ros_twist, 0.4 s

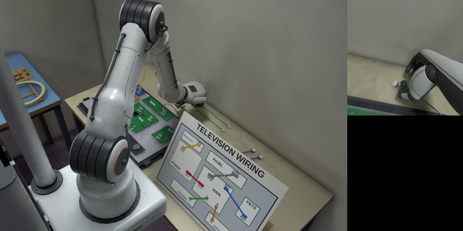R 646 331 44, 18 37 -91, 98 -16 13, 19, tips 24 38 154, 24 95 156, 9 62 105, -14 57 93, -31 56 84. Base. Camera -111 -494 967, 47 58 -67, 78 -63 0

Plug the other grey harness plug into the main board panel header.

twist: {linear: {x: -0.029, y: 0.027, z: -0.058}, angular: {x: 0.38, y: 0.19, z: -0.44}}
gripper: {position: 0.019}
thumb: {thumb_x: 0.000, thumb_y: 0.000, thumb_z: 0.000}
index: {index_x: 0.000, index_y: 0.000, index_z: 0.000}
middle: {middle_x: 0.000, middle_y: 0.000, middle_z: 0.000}
ring: {ring_x: 0.000, ring_y: 0.000, ring_z: 0.000}
little: {little_x: 0.000, little_y: 0.000, little_z: 0.000}
cmd_vel: {linear: {x: 0.000, y: 0.000}, angular: {z: 0.000}}
